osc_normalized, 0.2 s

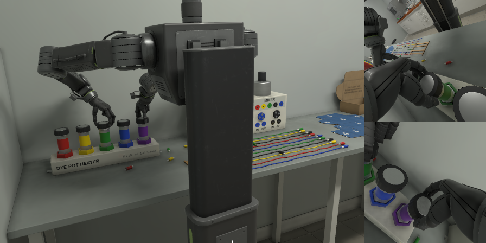R 483 59 176, -1 0 -100, 100 5 -1, 56, tips 10 6 105, 21 74 105, 7 75 105, -9 36 47, -18 35 43. L 492 235 180, 0 0 -100, 61 79 0, 56, tips 12 -5 105, 20 -74 105, 5 -74 105, -8 -36 47, -18 -35 43. Base. Camera -825 452 528, 88 -40 -27, -43 -90 -4

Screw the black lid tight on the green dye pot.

[0.000, 0.000, 0.000, 0.000, 0.000, 0.000, -0.60, -0.002, -0.031, 0.000, 0.001, 0.033, 0.000, 0.000, 0.026, 0.000, 0.001, -0.008, 0.007, -0.002, 0.000, 0.007, 0.000, 0.000, 0.000, 0.000, 0.000, 0.000, -0.52, -0.001, 0.013, 0.000, 0.000, -0.013, 0.000, 0.000, -0.013, 0.000, 0.000, 0.000, 0.000, 0.000, 0.000, 0.000, 0.000, 0.000, 0.000]
